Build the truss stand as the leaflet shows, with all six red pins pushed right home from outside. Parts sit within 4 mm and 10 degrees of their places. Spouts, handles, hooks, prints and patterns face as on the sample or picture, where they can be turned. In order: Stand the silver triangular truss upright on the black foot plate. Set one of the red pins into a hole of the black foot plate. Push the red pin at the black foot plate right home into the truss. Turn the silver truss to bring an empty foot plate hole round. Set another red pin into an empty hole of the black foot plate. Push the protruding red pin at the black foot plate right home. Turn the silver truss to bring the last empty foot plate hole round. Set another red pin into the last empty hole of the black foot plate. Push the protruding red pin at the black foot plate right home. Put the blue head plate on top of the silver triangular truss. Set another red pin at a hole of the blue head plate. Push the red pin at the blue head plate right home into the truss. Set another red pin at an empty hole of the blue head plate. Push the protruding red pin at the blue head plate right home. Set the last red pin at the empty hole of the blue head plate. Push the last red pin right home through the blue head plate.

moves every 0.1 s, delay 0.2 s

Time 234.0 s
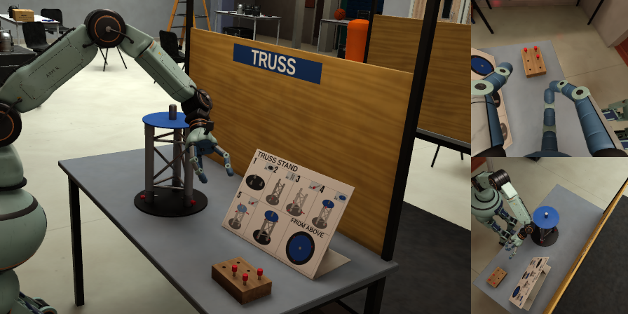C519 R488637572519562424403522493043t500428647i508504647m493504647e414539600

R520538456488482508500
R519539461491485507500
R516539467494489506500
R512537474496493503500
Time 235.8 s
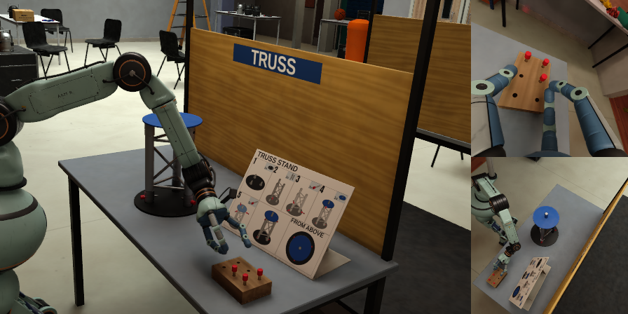C519 R501669541536550421409500459035t500439647i507503648m493503648e433564589

R505512490t500505500
R505510490499500500500t500504500
R504508491t500504500
R503506493t500504500
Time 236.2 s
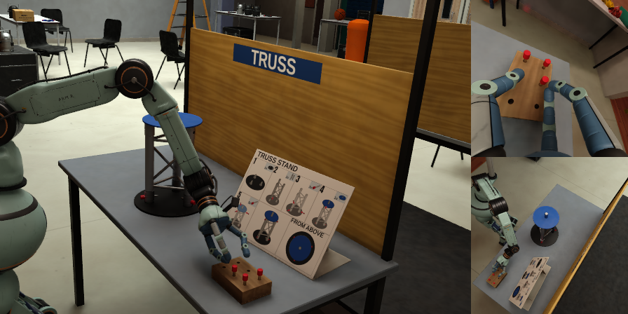C519 R503675537536550421409500458028t500448647i507503648m493503648e435570586

R503505494t500504500
R502504495t500505500
R501502497t500505500
R501502498t500505500
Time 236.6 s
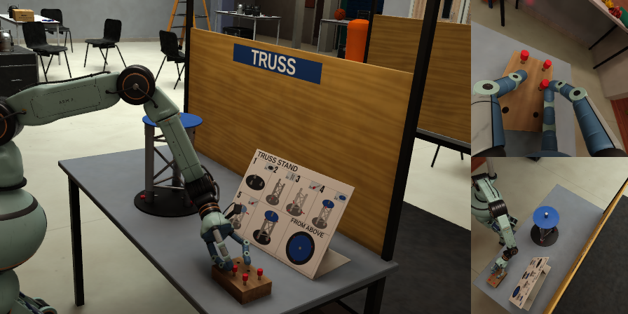C519 R505677534536550421409500459025t500452647i507503648m494503648e436572585

Rt500505500
Rt500506500
Rt500506500
Rt500506500
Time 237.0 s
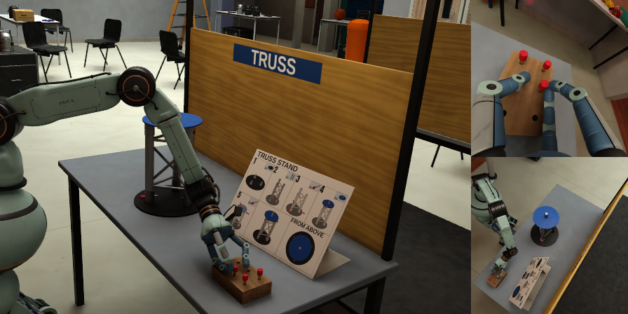C519 R505678533536550421409500458021t500458647i507503648m494503648e437572584

Rt500506500
Rt500506500
Rt500507500
Rt500507500
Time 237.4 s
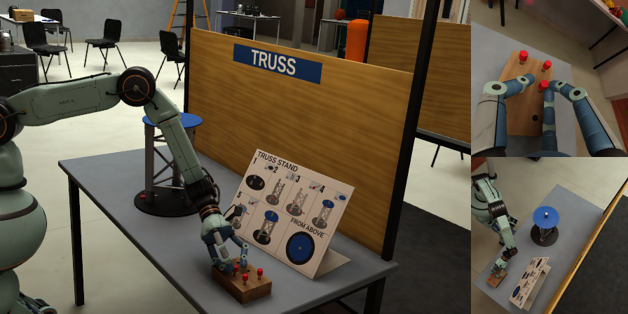C519 R505678533536550421409500458016t500466647i507503648m494503648e437572584

Rt500507500
Rt500507500
Rt500507500
Rt500504498i493497496m507497496
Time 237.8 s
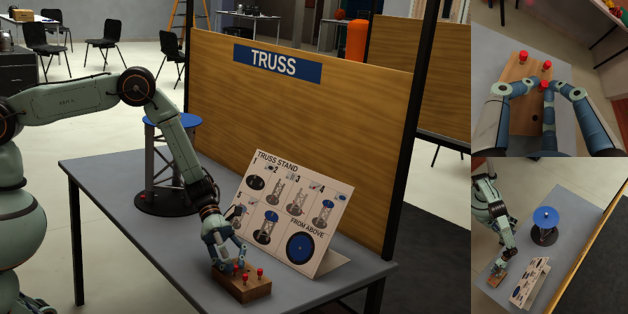C519 R505678533536550421409500458010t500475647i507503648m494503648e437572584

Rt500509496i486493492m514493492
Rt500514493i480489486m520489486
R500497500t500515493i478488484m522488484
R500494500t500515493i478488484
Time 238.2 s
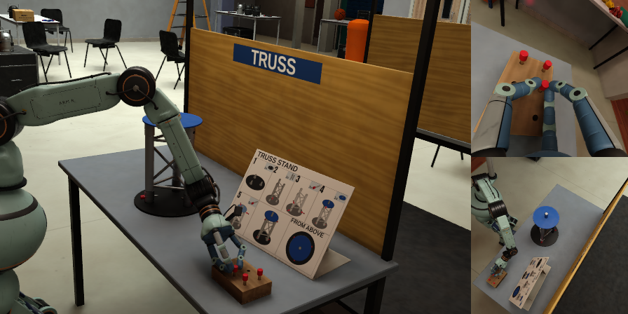C519 R505678533536550421409500458007t500477647i506503648m495502648e437572584

R500490500
R500487500
R500484500
R500481500
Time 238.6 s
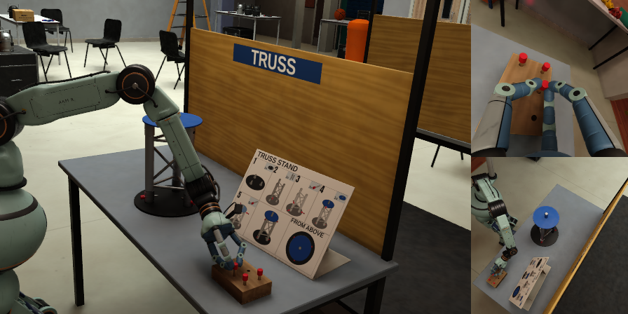C519 R505674533536550421409500458006t500478646i506502647m495502647e436569584

R500480500
R500480500
R500486500
R500490500
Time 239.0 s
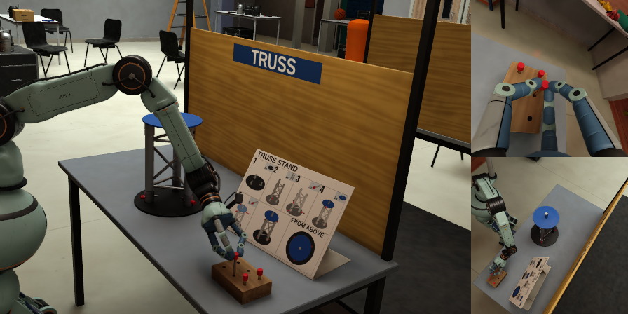C519 R505667533536550421409500458006t500478646i506502647m495502647e434564584

R500495500
R500498500
hold
hold
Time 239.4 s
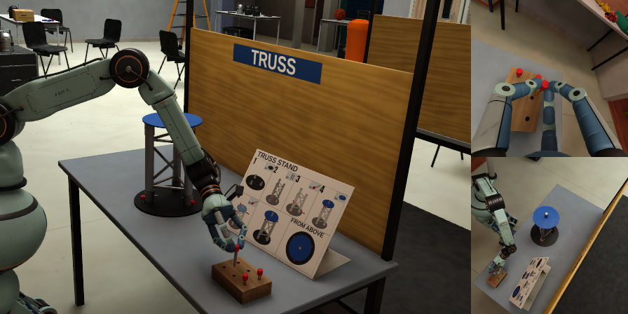C519 R505663533536550421409500458006t500478646i506502647m495502647e432560584

R495498505501501499500
R489496512502501497500
R480494520503502493500
R472492527504504491500
R464489535505505489500
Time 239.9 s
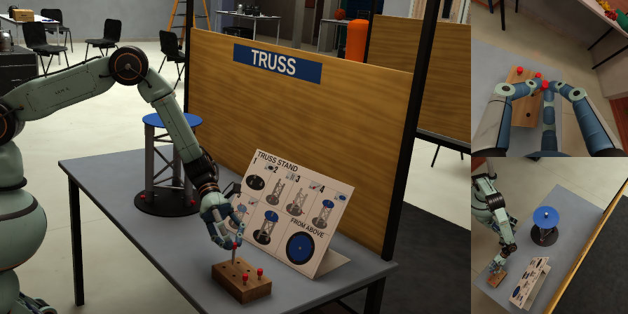C519 R502661537537550422409504459006t500478646i506502647m495502647e430556587

R459487540506506487500
R456486542507506486500
R455486542507505486500
R455487541507505486500
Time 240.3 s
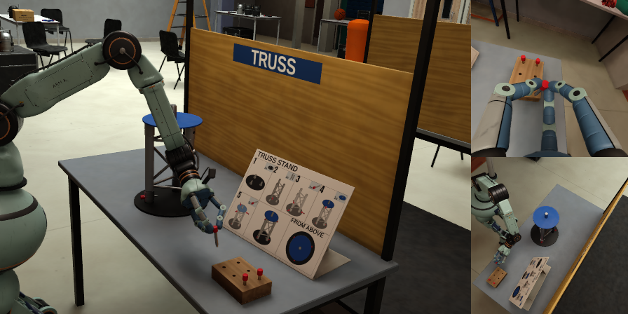C519 R486656553541549423409524467006t500478646i506502647m495502647e420546598

R454487542507505485500
R455486541507504485500
R455486541507504485500
R453486542508504485500
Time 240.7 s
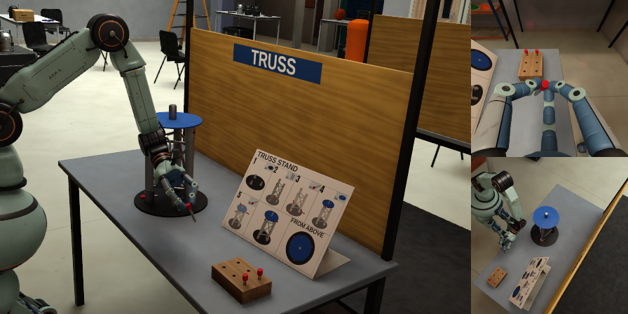C519 R466650571547547425415547476006t500478646i506502647m495502647e408538609

R454487541508503485500
R454486541508503485500
R453486541509503485500
R454486540509503485500
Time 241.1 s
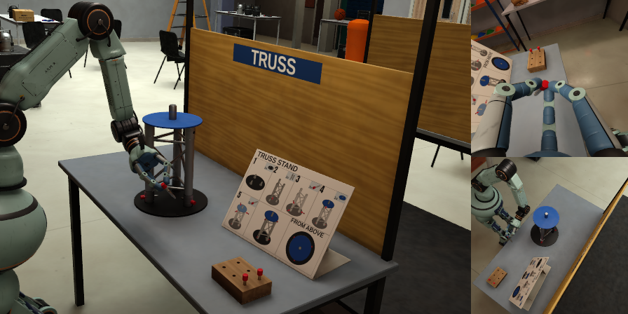C519 R447644589555543428428568486006t500478646i506502647m495502647e393532619

R455486541509502484500
R453485542509502483500
R454485542510502483500
R455485542510502484500
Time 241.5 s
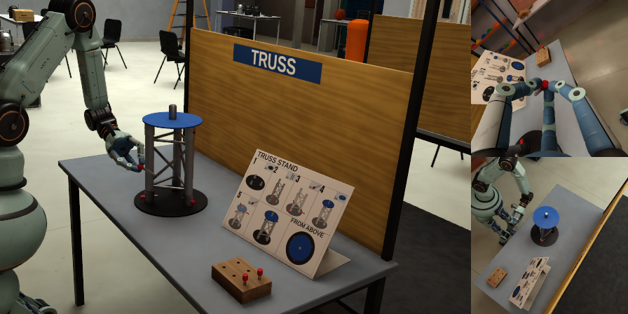C519 R428637608563538432447585498006t500478646i506502647m495502647e377530627

R458485543510501484500
R464485545511501483500
R472485546511501483500
R486488543509501486500
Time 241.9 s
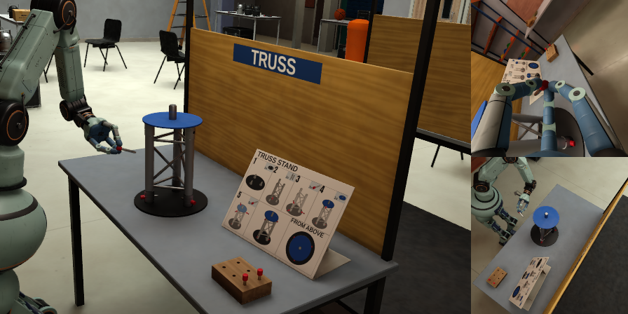C519 R409630626571531437470595512006t500478646i506502647m495502647e363531634

R498490538507500489500
R508493528504500493500
R513497518502500496500
R512499510
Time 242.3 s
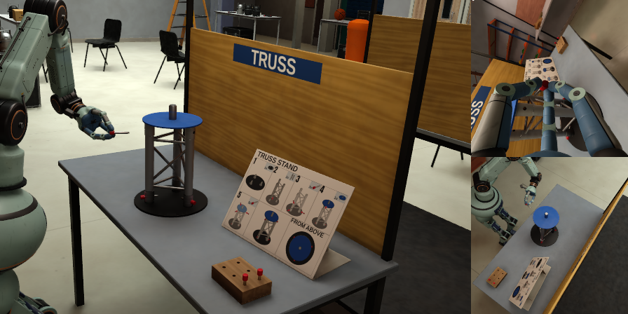C519 R405625644576524440489596524006t500478646i506502647m495502647e360535638

R508500505
hold
hold
hold
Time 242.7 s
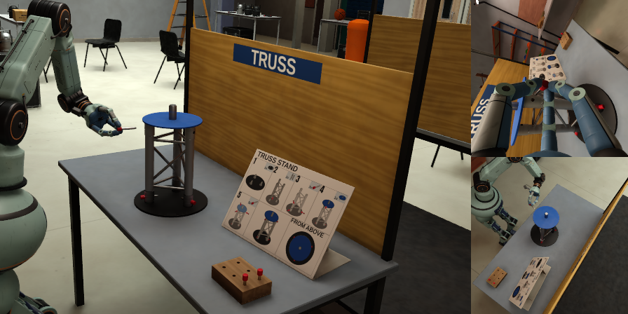C519 R409624648576523440491596525006t500478646i506502647m495502647e362536639

hold
hold
R502500501
R505501502
R508502504
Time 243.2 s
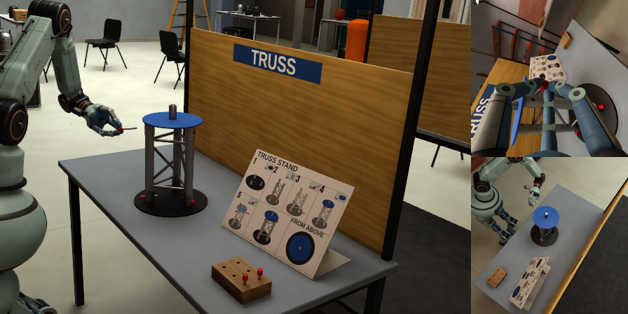C519 R410624648577523440491596525006t500478646i506502647m495502647e362536639

R510502505
R510501505499500499500
R509501505
R508501504
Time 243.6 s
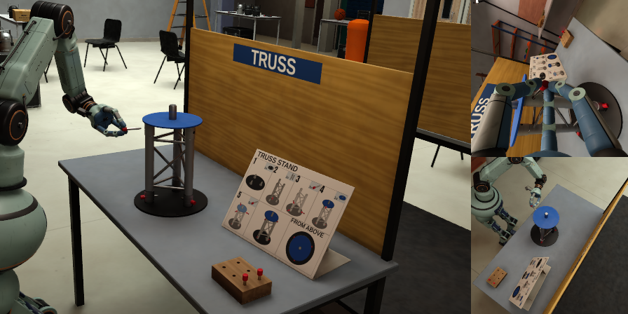C519 R413625650576523440491596525006t500478646i506502647m495502647e363537640

R508500503
R507499503
R507500503
R505500502
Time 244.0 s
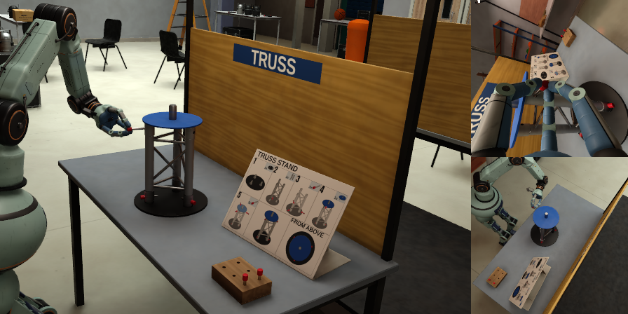C519 R417625651577522439492597524006t500478646i506502647m495502647e365539641

R505500502
hold
hold
R502501500
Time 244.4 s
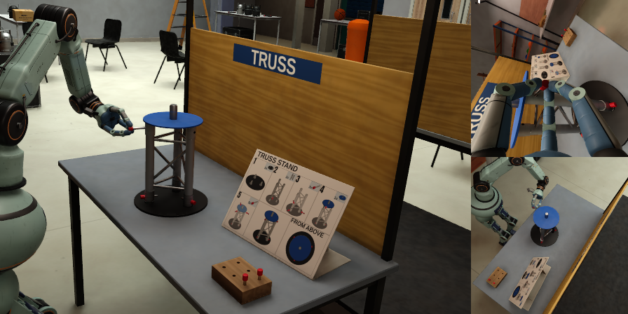C519 R418625652576522439492597525006t500478646i506502647m496502647e366540641

R501501500
hold
hold
Rt500491500i503503500m496503500
Rt500486503
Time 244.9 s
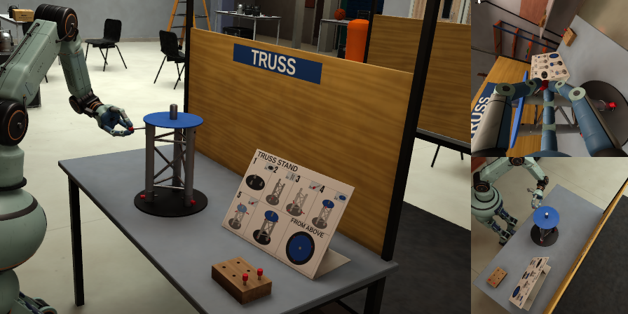C519 R418625652577522439492597525006t500478646i506502647m495501647e366539641

Rt500486503i503503500
Rt500486502i501502499m498502500
Rt500486501
Rt500486501
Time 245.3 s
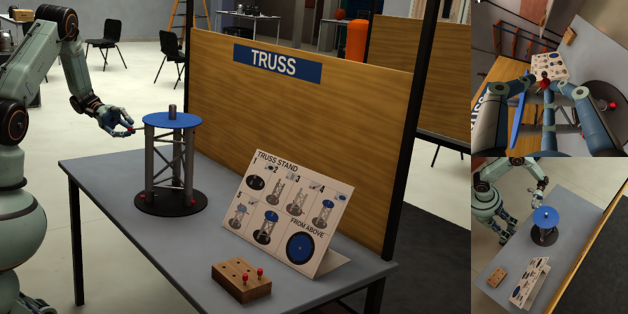C519 R419625652577522440492597524021t500463649i509505647m492504647e366539641

Rt500486500
Rt500486499
Rt500486499
Rt500486498
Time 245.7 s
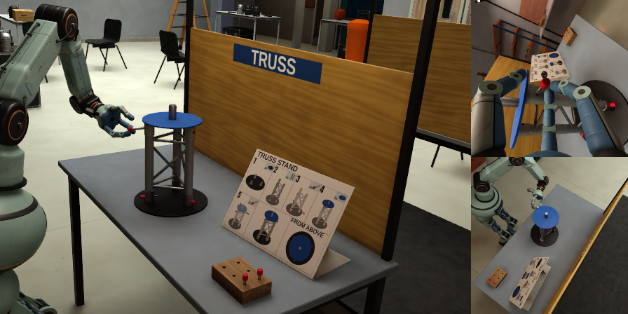C519 R418625652577522440492597524034t500445649i509505646m491505647e366539641

Rt500486497
Rt500486497
R499500500t500486496
R498500500t500486495
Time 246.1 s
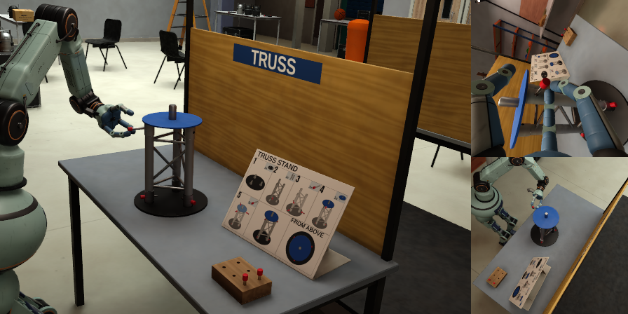C519 R418625652577522440492597524044t500430647i509505646m491505647e366539641

R495501500t500486494
R490501500t500488495
R483500500500501500500t500491496
R476499497501505499500t500494497
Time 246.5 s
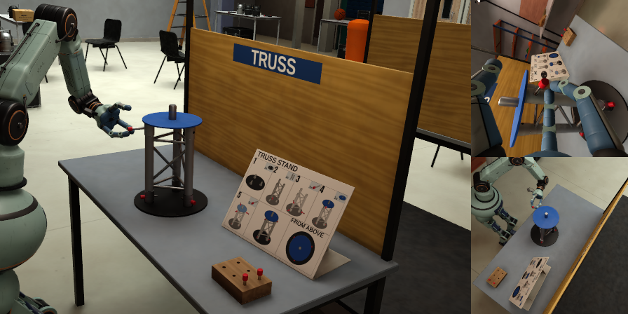C519 R416625652577522440492597524057t500411640i509505646m491505647e365539641

R471497494503510497500t500495498
R470495488504516494500t500496498
R472493483504522492500t500496499
R476492478505528491500t500496498
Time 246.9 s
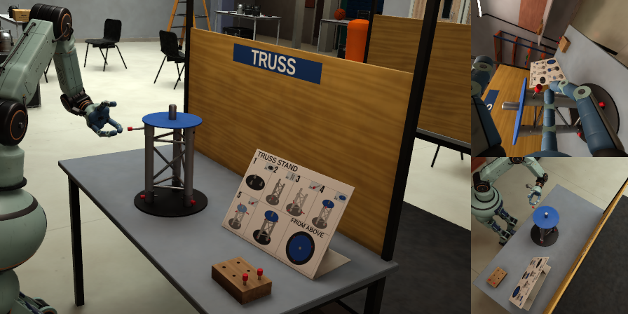C519 R404624649569521430500596529062t500403637i509505646m491505647e361540643

R481491474505531490500t500496498
R486490472505533489500t500495497
R489490472504533489500
R491490473504533489500t500496498
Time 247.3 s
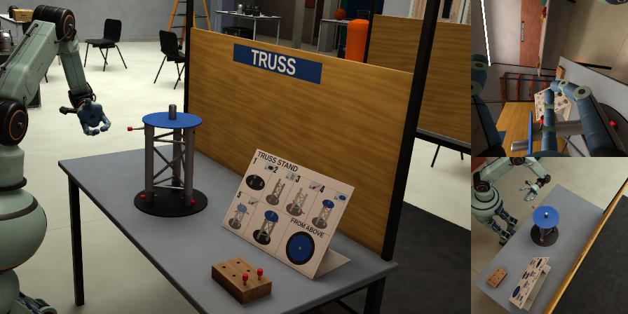C519 R394620638537518409527591530065t500398635i509505646m491505647e366540642

R492490474503533489500t500497498
R494490475501533489500t500496498
R495490476500533489500t500496497
R497490478499533489500t500495496
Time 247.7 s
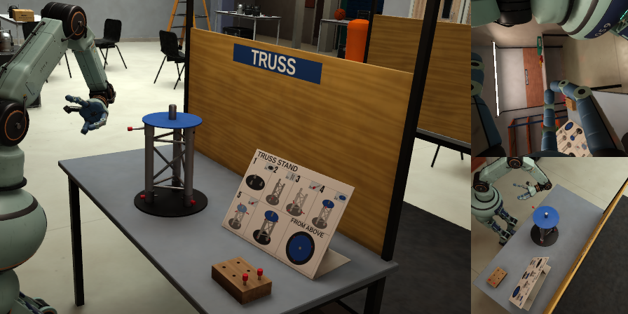C519 R389616628498520402551585516068t500394632i509505646m491505647e373537637

R498490480498533490500t500494494
R500490482497532491500t500495496
R501490484496532491500t500497497
R503492486494532492500t500498498
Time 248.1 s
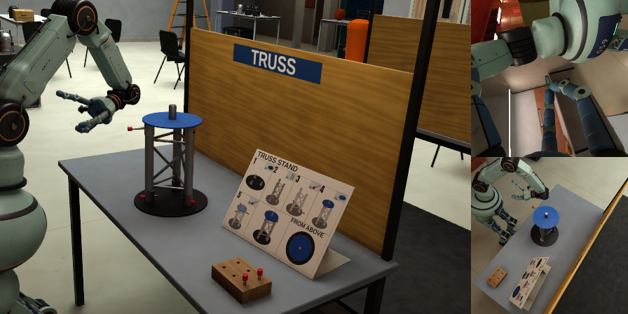C519 R386611618450522416565574480073t500386626i509505646m491505647e386531624

R504494488492533494500t500498498
R506497490491531496500
R508499492490531497500
R510503494488531499500
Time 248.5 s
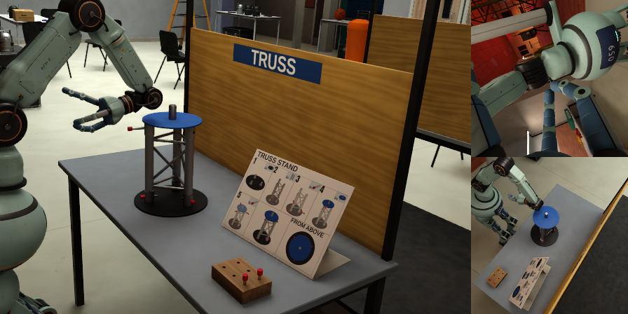C519 R387609614418520446553563443075t500384624i509505646m491505647e395529612

R512506496487531501500
R513510499486530503500
R514512500486529505500
R515514502486529507500
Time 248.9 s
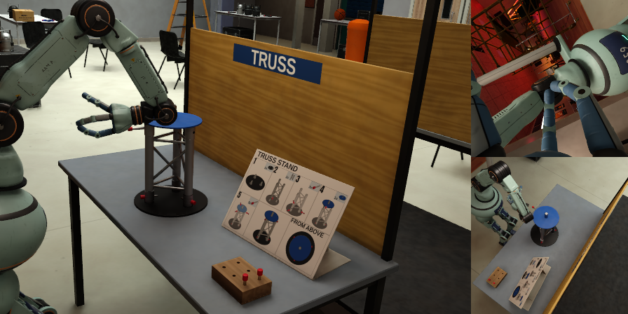C519 R391611613402512487518549415075t500384623i509505646m491505647e406532603

R516515504486529508500
R518516505485529509500
R520516507485529509500
R522515510486529509500
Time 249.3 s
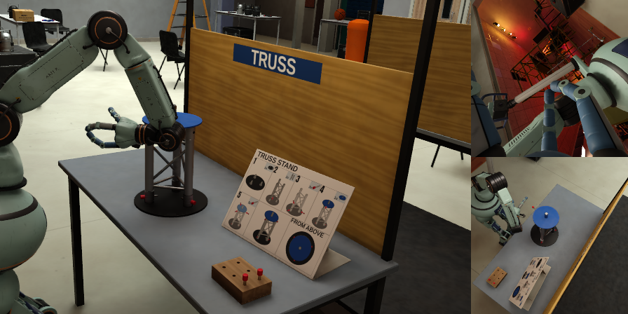C519 R398617616404502529473528408075t500384623i509505646m491505647e417539594

R524513512486529510500
R527510516486529510500
R530506519487529509500
R530501520490526508500
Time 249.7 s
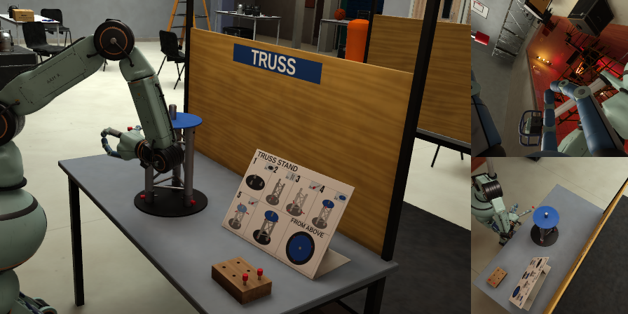C519 R408622621422498563437505422075t500384623i509505646m491505647e422543586

R528498520492523506500
R522497517494517504500
R513497511496511502500
R507497506498506501500
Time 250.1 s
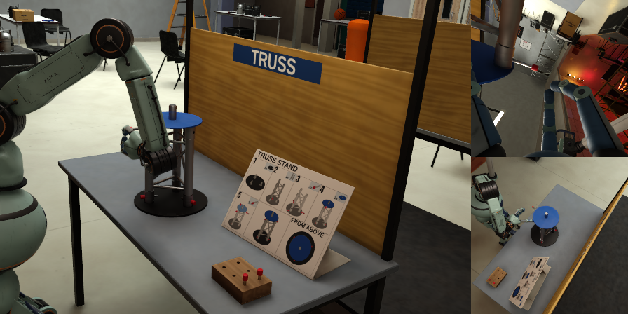C519 R422623630450502586414487450075t500384623i509505646m491505647e421541582

hold
hold
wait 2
R497500504500499500500t500502502
R495500510
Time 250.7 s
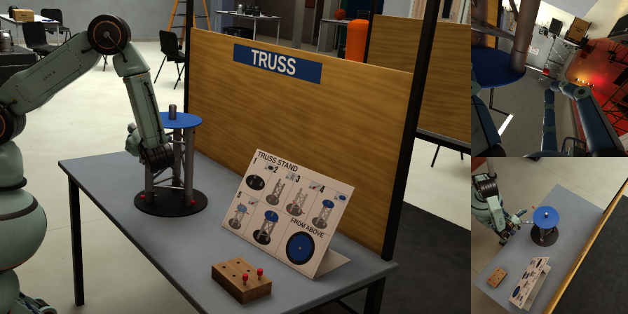C519 R425622632456504590411485457075t500384623i509505646m491505647e420539582

R492501516500498501500t500501501
R490501520500498501500
R490500519
R491500518500499500500
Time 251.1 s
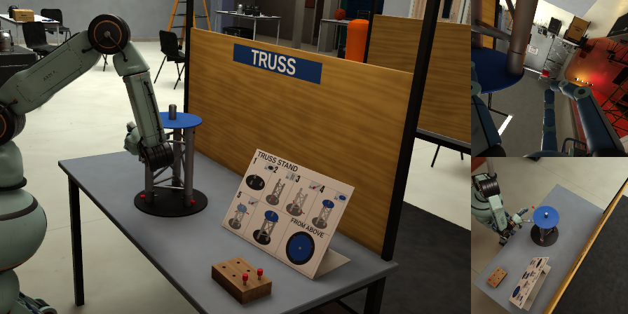C519 R422622637454503589412484455074t500385625i509505646m491505647e419539586

R493501515
R494501513
R495500509
R497500507
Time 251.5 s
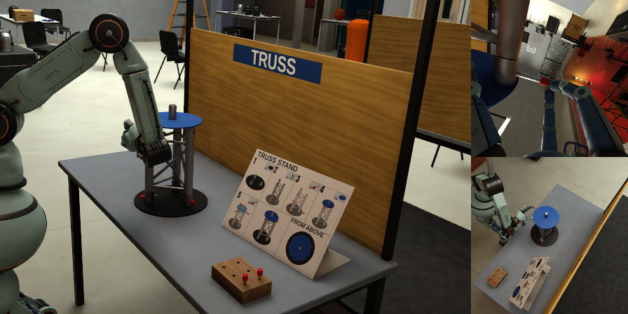C519 R419623645453503588413484454074t500385625i509505646m491505647e418539591

R499500503
hold
hold
hold
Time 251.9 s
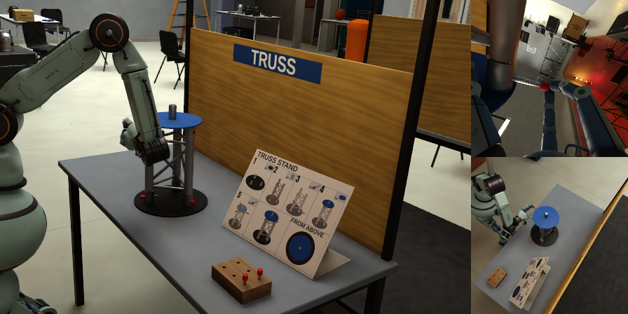C519 R417623647453503588413484454074t500385625i509505646m491505647e417539592

hold
R500501501
R500502501500500499500
R500502500
Rm501500499
hold
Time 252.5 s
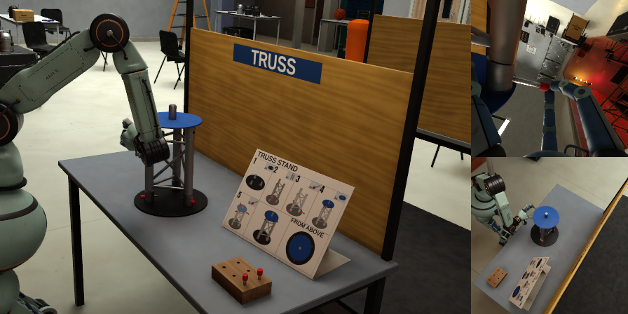C519 R417623647453504588412484454074t500385625i509505646m491505647e417539592

hold
R501500501500501500500t500512510i497498500m503498500
R502500501t500538521i496498500
R501500501500501500500i496498500m499500500
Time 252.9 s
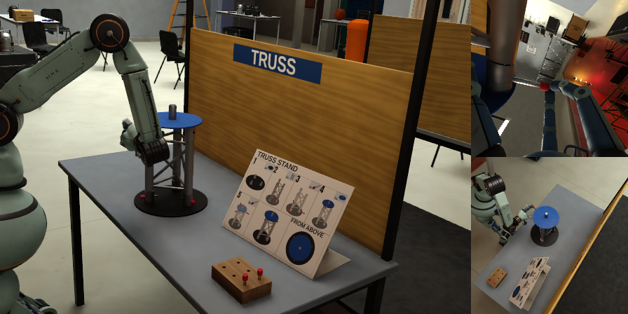C519 R418623647454504589412484455072t500387627i508505646m492506646e417539592

Rt500528511i500500499
Rt500527510i488491492m512489492
Rt500537510i475481479m526480479
R499499500499502501500t500550509i464475463m536474464
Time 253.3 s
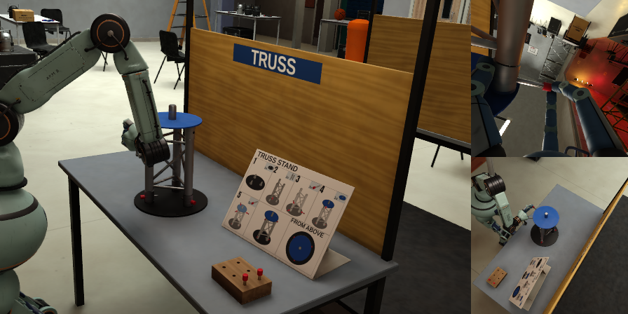C519 R419623648455504589412485456062t500407639i508508648m491510647e417539592

R500499501499503502500t500555508i461475458m536474461
R500498502499504502500i461480460m533478464
R499498502498504502500t500549505i464485465m531484467
R501498502498504502500t500544503i465485465m531483466
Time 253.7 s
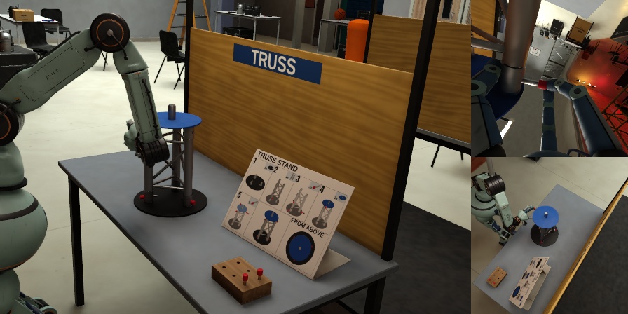C519 R420623649459504591410483460044t500420644i507497644m497500644e417539592

R502498502498504502500i466485465
R503498503499504502500t500541502i467485466
R504498502499504502500t500539502m530483466
R505498502499503502500t500537502i468485467m529483467
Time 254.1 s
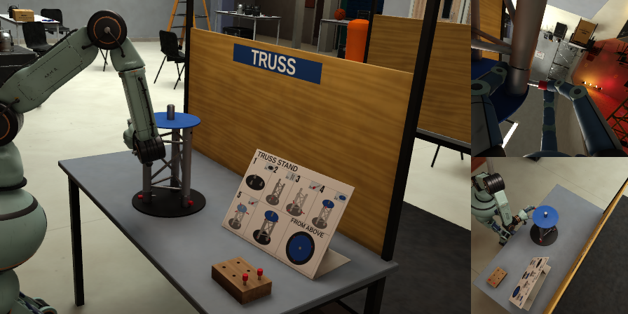C519 R421623650463506593409479465040t500425645i507498645m497501644e415537592

R505499502499503502500i468485466m528483466
R504499501499502501500t500534501i468485467
Ri469485468m528483468
Rt500531501i469487469m527486470
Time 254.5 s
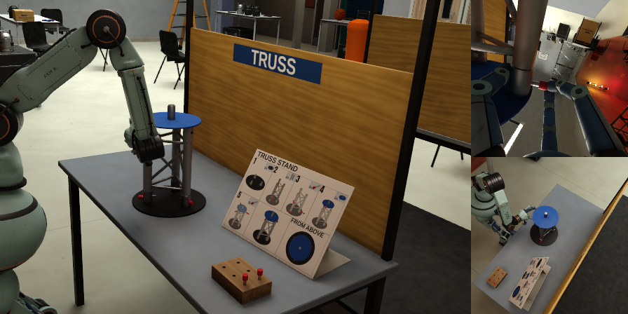C519 R422623650466506594408476468037t500430647i506498643m497500642e415537592

Ri470488470m527486471
Rt500530501m526487472
Rt500499503i499499499m498500500
Rt500506505i517506507m482508508
Rt500511506i519507508m484507508
Rt500508504i518507507
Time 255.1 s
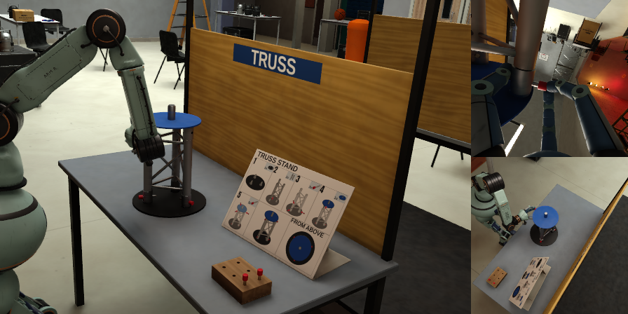C519 R423623650466506594408475469040t500429648i507499643m495501642e415536592

Rt500500502i502501501m500500501
Rt500488498i492497497m506497498
Rt500477491i489495496m507497497
Rt500471486i491497497m506498498
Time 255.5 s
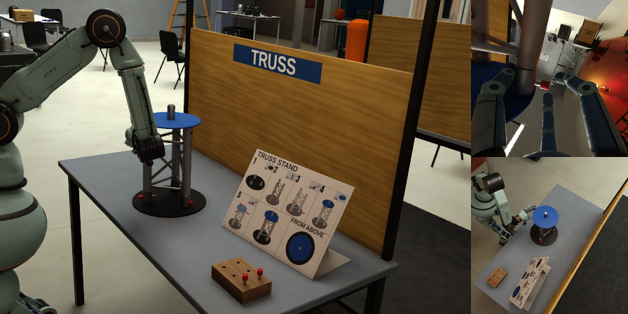C519 R423622650467506594408476469058t500428651i521504649m484506648e415536592

Rt500488494i494501499
Rt500503501i495503500m503500500
Rt500511505
Ri498502500
